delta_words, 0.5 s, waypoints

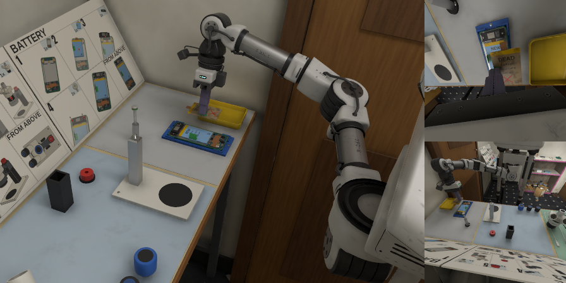R 36 621 950, -6 98 -21, 29 22 93, 0. Base. Camera 1577, 6 61 79, 100 -10 0

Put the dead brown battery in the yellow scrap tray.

R right 41 down 5 away 59 tipaway 0
